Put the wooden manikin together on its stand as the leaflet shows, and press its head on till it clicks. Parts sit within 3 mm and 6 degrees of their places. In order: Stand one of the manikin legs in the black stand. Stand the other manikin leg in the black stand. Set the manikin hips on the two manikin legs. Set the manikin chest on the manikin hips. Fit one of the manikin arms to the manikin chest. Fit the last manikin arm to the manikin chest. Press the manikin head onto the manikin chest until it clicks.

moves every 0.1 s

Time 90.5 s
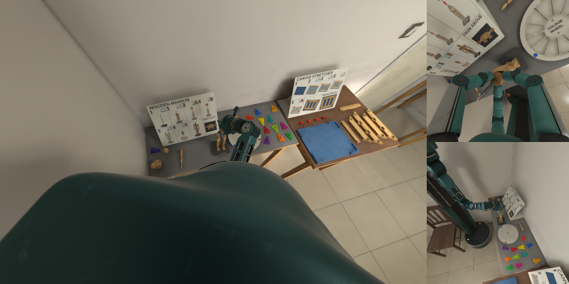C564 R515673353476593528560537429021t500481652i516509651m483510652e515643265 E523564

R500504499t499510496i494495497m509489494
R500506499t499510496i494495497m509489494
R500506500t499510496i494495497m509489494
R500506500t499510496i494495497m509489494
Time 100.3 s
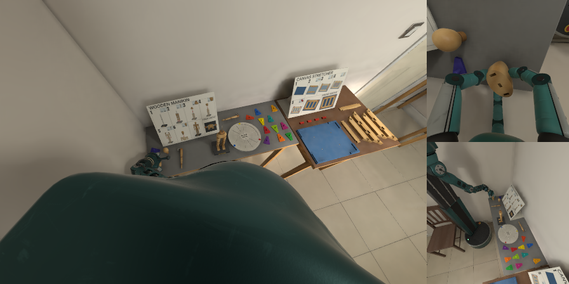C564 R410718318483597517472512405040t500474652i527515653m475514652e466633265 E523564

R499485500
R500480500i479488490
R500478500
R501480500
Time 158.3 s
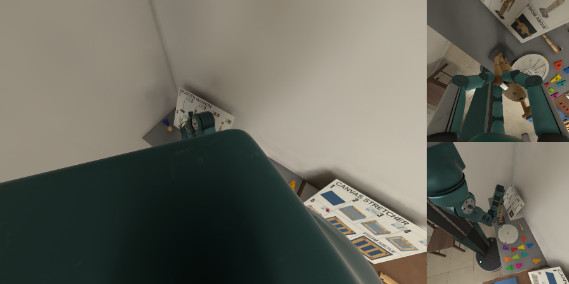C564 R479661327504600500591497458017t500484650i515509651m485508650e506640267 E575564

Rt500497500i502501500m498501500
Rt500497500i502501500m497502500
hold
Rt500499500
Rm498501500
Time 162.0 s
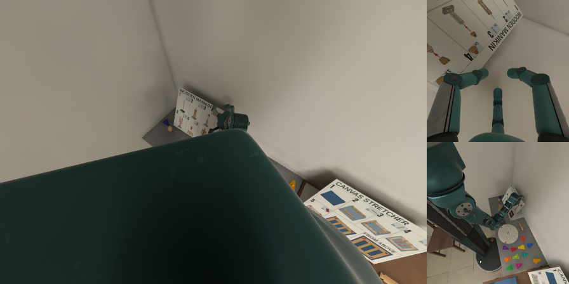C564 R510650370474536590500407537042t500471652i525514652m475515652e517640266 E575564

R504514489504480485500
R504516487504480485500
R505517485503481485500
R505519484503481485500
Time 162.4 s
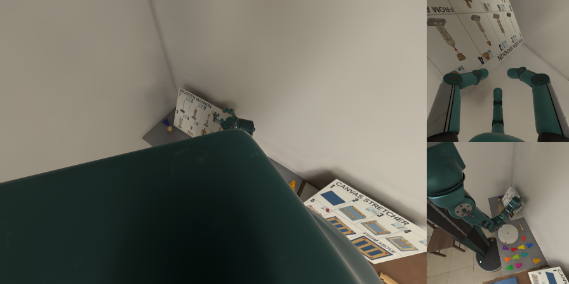C564 R512657364457539582470409528042t500471652i525514652m475515652e518642262 E575564

R505519483502481486500
R505519481502481486500
R506520480501481486500
R507521479501481486500
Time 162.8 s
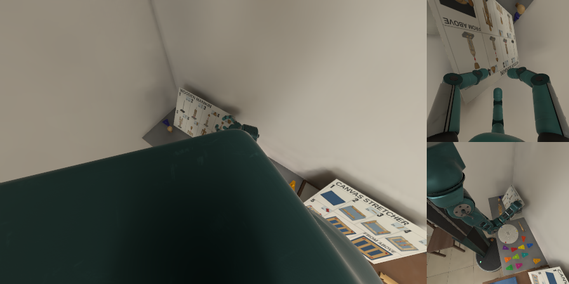C564 R514666356445547569447417514042t500471652i525514652m475515652e519643258 E575564

R508521478500481487500
R508521477500482487500
R509521477500482487500
R510521476500481488500
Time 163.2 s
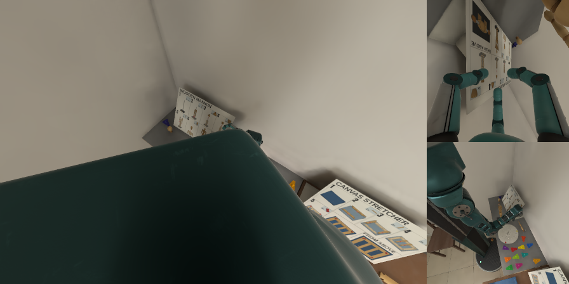C564 R517675347438558553431428497042t500471652i525514652m475515652e519644255 E575564

R511522476499481488500
R511522476498482487500
R512522478498482487500
R513522480499482487500
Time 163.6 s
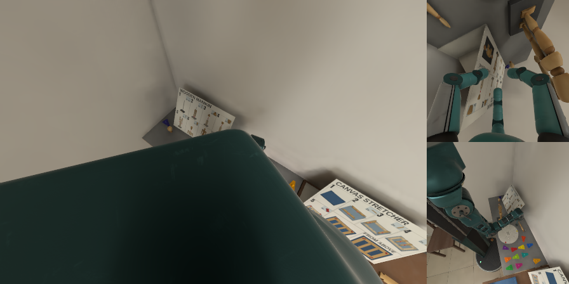C564 R522684336437570535422441479042t500471652i525514652m475515652e520644252 E575564

R514522483499482486500
R514522486499482485500
R515522491498483485500
R516521497499483484500
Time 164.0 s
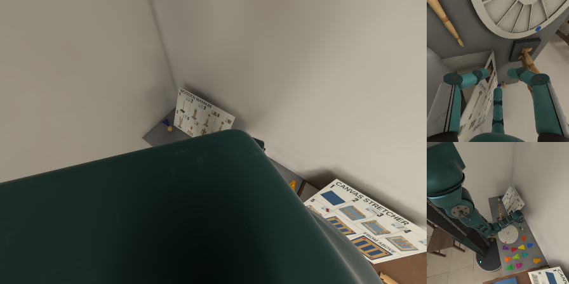C564 R529694331447582519419457459042t500471652i525514652m475515652e520644252 E575564

R517520502499483483500
R517519506499484483500
R516517509500484483500
R515516511500483482500
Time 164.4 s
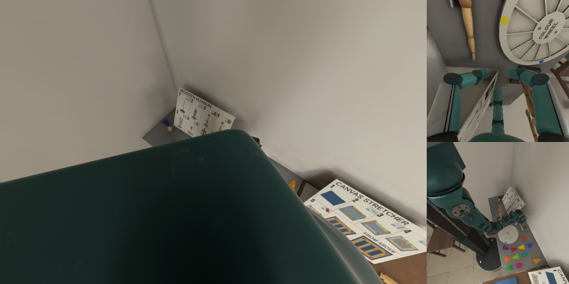C564 R536702333465593507424476440042t500471652i525514652m475515652e520643256 E575564

R515513513500483482500
R514511514500484482500
R514510515500484483500
R512509515500483483500
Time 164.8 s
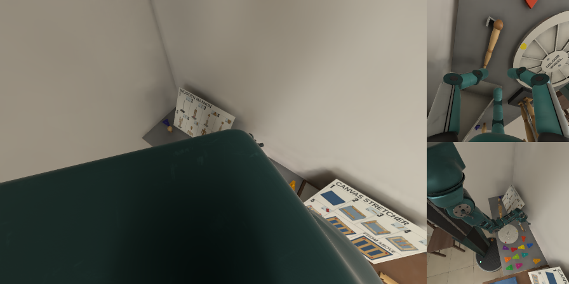C564 R543707339488599500436493423042t500471652i525514652m475515652e520642261 E575564

R510509514500485485500
R506514509500491490500
R503515503500496496500
R501511500
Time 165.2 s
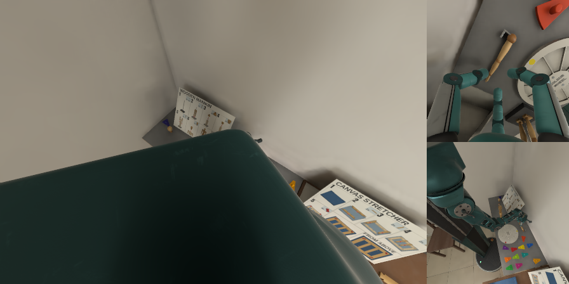C564 R545712342500600499446499416042t500471652i525514652m475515652e520641265 E575564

R500505500
hold
hold
hold
R501511499
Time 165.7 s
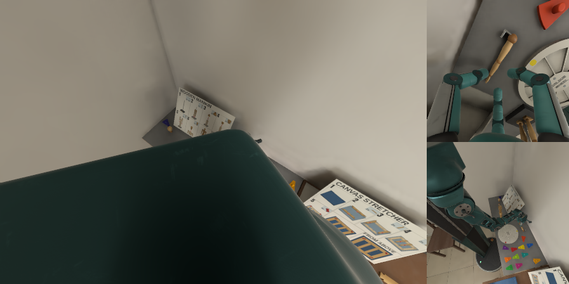C564 R545713342500600500446500416042t500471652i525514652m475515652e520641265 E575564

R502522498
R502528498
R502527499t500502500i499499500m502499500
R501523500i496498499m503498499
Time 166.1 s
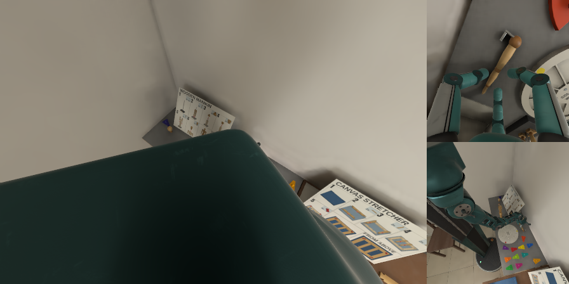C564 R546725341500600499446499416040t500472652i525514652m475514652e521639268 E575564

R500518500t500501500i499499500m501499500
R500509500t500501500i497498499m503498499
R500503499t500500501i501500501m500500501
Rt500499500i499500500
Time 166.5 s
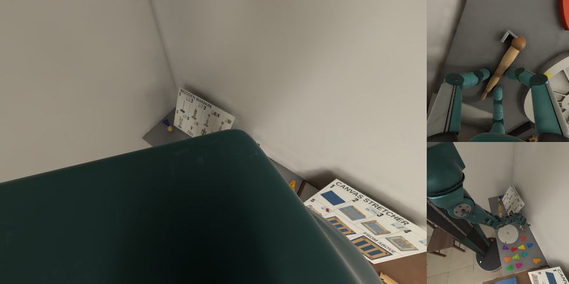C564 R546728342500600500446500416036t500473652i522513652m477513652e522638271 E575564

Rt500503499i495497499m504498499
Rt500507498i491495497m509495497
R500501499t500509498i489494496m510494496
R500497500t500507498
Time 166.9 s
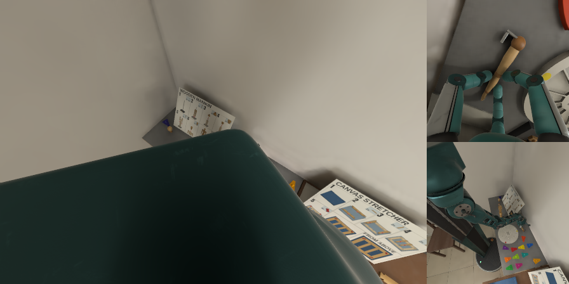C564 R546728341500600499446500416019t500480650i514508649m485509649e522638271 E575564

R500491500t500506499i494497498m506497498
R500484500t500505499
R500479499
R500478500t500506498i497498499m504497499
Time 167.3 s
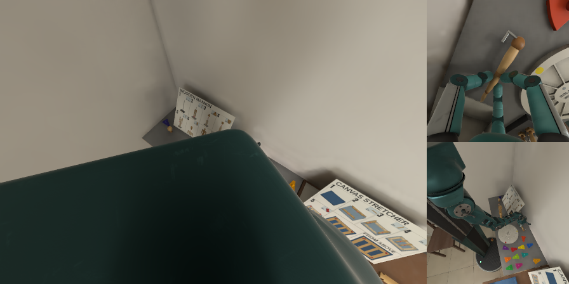C564 R546721342500600500446500416015t500481651i512507649m487508649e521640268 E575564

R500481500
R500486500t500507498i496498499
R500491500m505497498
R500495500t500507497i496497499
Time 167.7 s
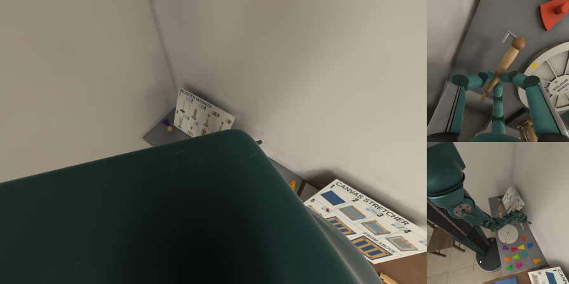C564 R546716341500600500446500416014t500481652i511506649m488507649e521641265 E575564

Rt500508497m505496498
hold
hold
R503500496501508506500i495497498m505496498
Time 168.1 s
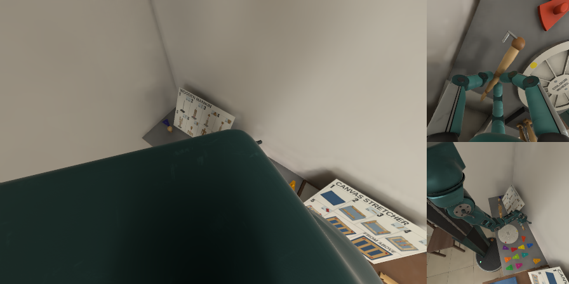C564 R546715341500600500445499416013t500482652i511506650m488507650e521641265 E575564

R506499491502515512500
R508498488502519516500
R507496489502519516500t500509496i496497497m505496497
R507494490502519516500i496497497m504496497
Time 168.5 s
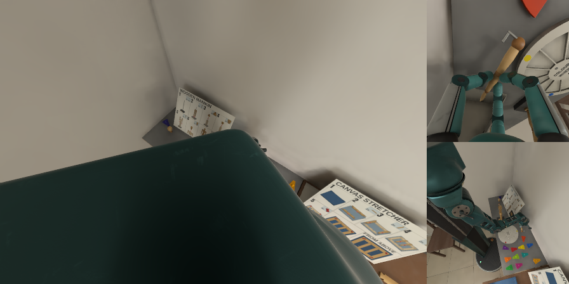C564 R548714337478597506426487434013t500481652i510506650m489507650e523641263 E575564

R506493491502519516500i496496498m504496498
R506492492503519517500i497497498m504496498
R506490493503518517500i497496498m504496498
R507488493503518517500i497496498m504495498
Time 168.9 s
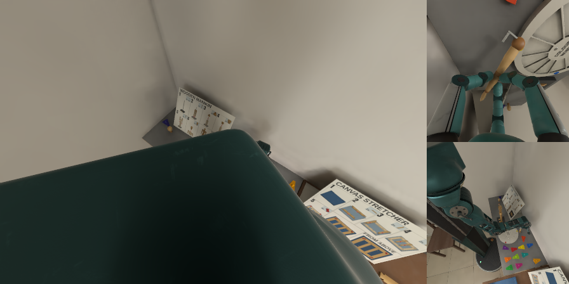C564 R550710334458589518416470454013t500481652i510506650m489507650e526642260 E575564

R507486493504518517500i497496498m504495498
R508485494504518517500i497496498m503495497
R508484495505517517500i497496498m503495497
R509482495505517517500i497496498m503495497
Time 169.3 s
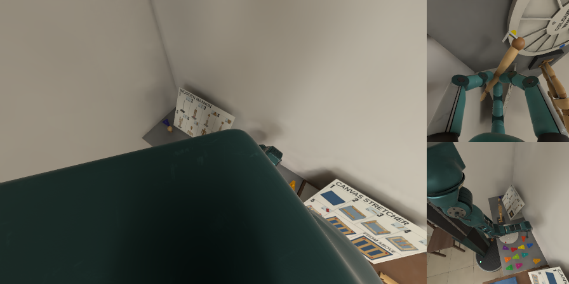C564 R553704332445575537416452473013t500481652i510506650m489507650e529642256 E575564

R509480494505516517500i497496498m503495498
R510479494505516517500t500510496i498496498m503495498
R511478494506516516500i498496498m503495498
R512477494506515516500i498496498m503495497
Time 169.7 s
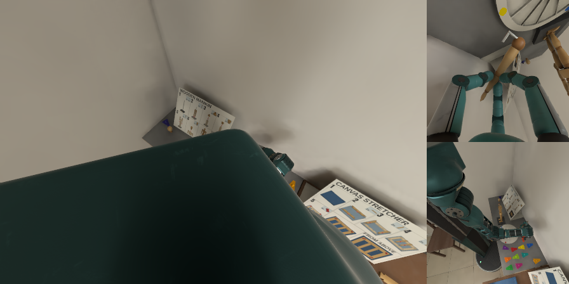C564 R557695331440560553424436486013t500482652i510506650m488507650e530643252 E575564

R513475493506514517500i498496498m503495497
R513474492507514517500t500510495i498496498m503495497
R514473491507514516500i498496498m503495498
R514473489507513516500i498496498m502495498
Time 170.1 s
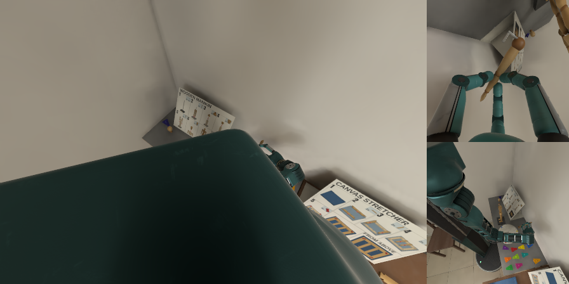C564 R563682328442537573441420494013t500482652i511506650m488507650e531643249 E575564

R515472487508512516500t500509496i498496499m502495499
R515472486508512516500i498496499m503494499
R515472485508513516500i498496499m503494499
R516474483507513517500t500510495i498495498m503494497
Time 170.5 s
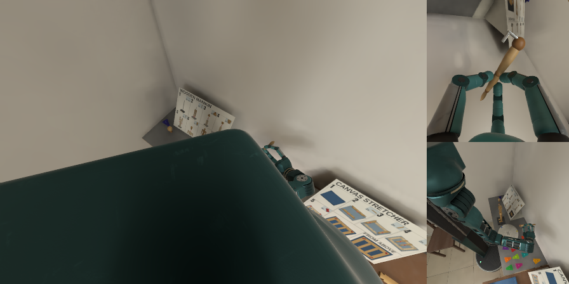C564 R569670322451516586460409494013t500482652i511506650m488507651e531644245 E575564

R516476482507513517500i498495498m502494497
R516478480506513516500i498495498m502494497
R515480479506513516500t500509496i499495499m502494498
R515482478506513517500i499495499m502494498
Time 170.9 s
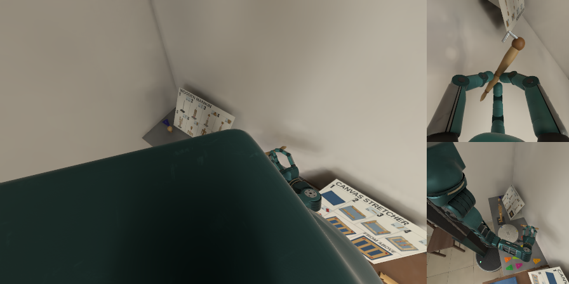C564 R577661314467498594481402492013t500482652i511506650m488507650e529644241 E575564

R515484477506513518500i499495498m502494498
R515486476505513517500t500510495i499495498m502494498
R515487475505513517500i499495498m502494498
R513488474505513518500i499495499m502494498
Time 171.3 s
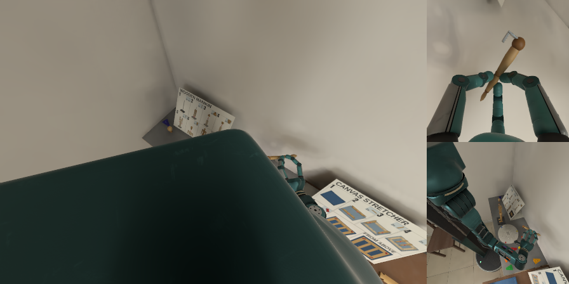C564 R583654304488486598504401486013t500482652i511506650m488507650e526645238 E575564

R512489474505513518500i499495499m502494498
R512490473506513518500i499495499m502494498
R511491472506513518500i499495498m502494498
R510492472507512518500i499495498m502494498
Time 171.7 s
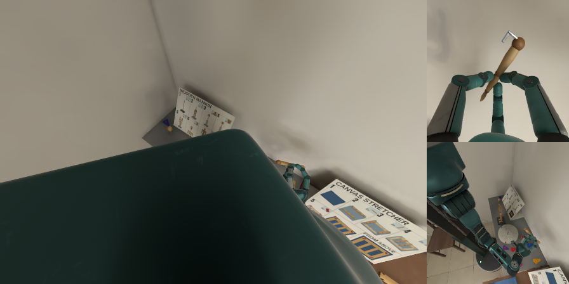C564 R589650292511478597526406476013t500482652i511506650m488507650e522645236 E575564

R508492472507512517500i499495498m502494498
R507492471507512517500i500495499m501494498
R506493470507511518500i500495499m501494498
R504493469508511518500i500495499m501494498
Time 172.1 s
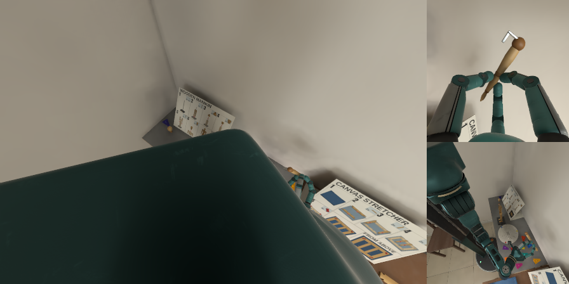C564 R593647279534474591543419461013t500482652i511506650m488507650e517646235 E575564

R503493470509511517500i500495499m501494498
R501494471509510517500i500495499m501494498
R499495473509509516500i500495499m501494498
R499497483506506510500i500495499m501494498
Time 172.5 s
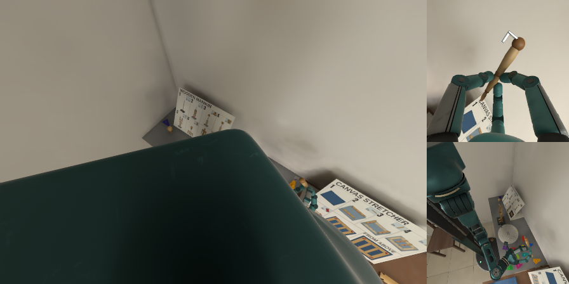C564 R593645267552474581554436445013t500482652i511506650m488507650e512646237 E575564

R500499494i500495499m501494498
Ri500495499m501494498
Ri500495499m501494499
R500500500i500495499m501494499 B500500499
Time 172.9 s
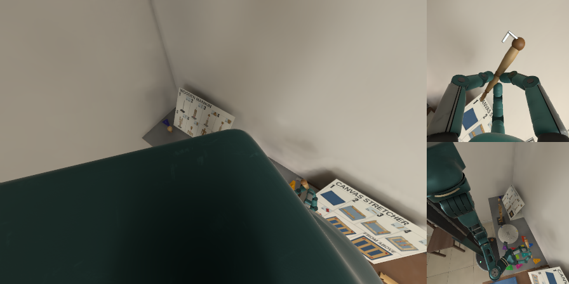C564 R593644267553474581554437444013t500482652i511506650m488507650e512646237 E575564

Ri500495499m501494499 B500500492
Ri500495499m501494498 B500500478
R500500499i500495499m501494498 B500500462
Ri500495499m501494498 B500500448
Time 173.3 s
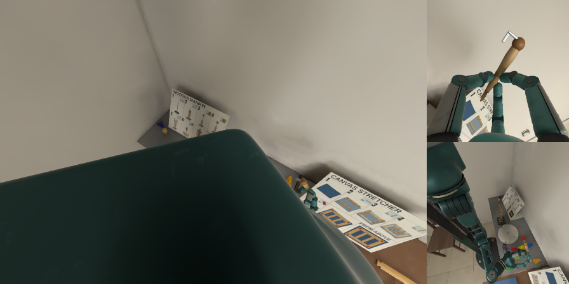C564 R593644267553474581554437444013t500482652i511506650m488507650e512646237 E575564

Ri500495499m501494498 B500500437
R501500499i500495499m501494498 B500500429
Ri500495499m501494498 B500500425
Ri500495500m501494499 B500500426
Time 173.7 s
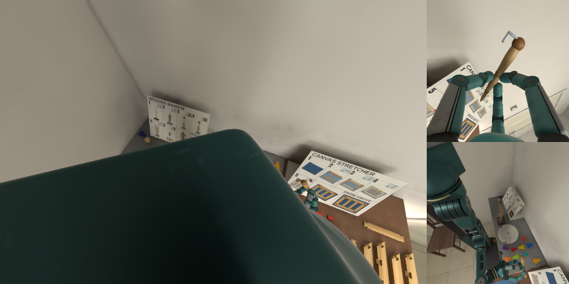C564 R593645266553474581554437444013t500482652i511506650m488507650e512646237 E575564

Ri500495499m501494499 B500500430
Ri500495499m501494499 B500500437
Ri500495499m501494498 B500500448
Ri500495499m501494498 B500500462
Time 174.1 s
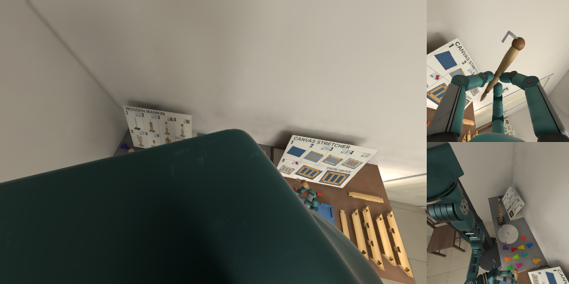C564 R593645267553474581554437444013t500482652i511506650m488507650e512646237 E575564

R499500501i500495499m501494498 B500500477
Ri500495499m501494499 B499500491
Ri500495499m501494499 B493500500
Ri500495499m501494499 B484500502
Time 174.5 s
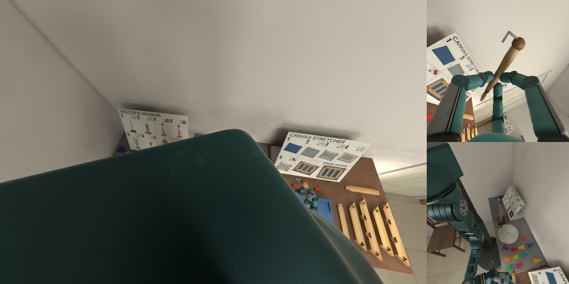C564 R593645267553474581554437444013t500482652i511506650m488507650e512646237 E575564

R498499500501500500500i500495499m501494498 B473500501
Ri500495499m501494498 B464500500
Ri500495499m501494498 B456500500
Ri500495499m501494498 B448500500
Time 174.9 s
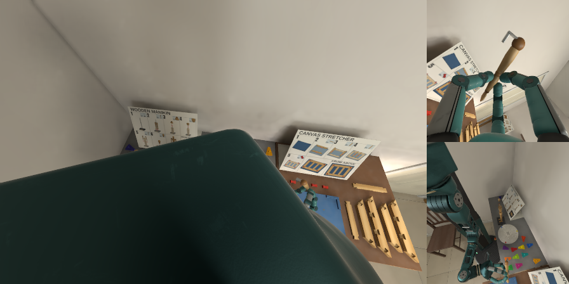C564 R593645267553473581554437444013t500482652i511506650m488507650e514646238 E575564

Ri500495499m501494498 B441500500
Ri500495499m501494498 B436500500
Ri500495499m501494498 B432500500
Ri500495499m501494499 B429500500
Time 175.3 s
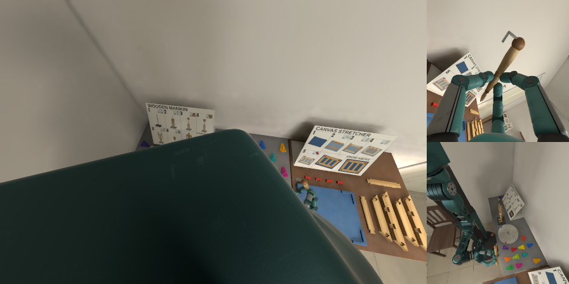C564 R593645267553473581554437444013t500482652i511506650m488507650e511646237 E575564

Ri500495499m501494499 B427500500
Ri500495499m501494499 B427500500
Ri500495499m501494498 B429500500
Ri500495499m501494498 B432500500
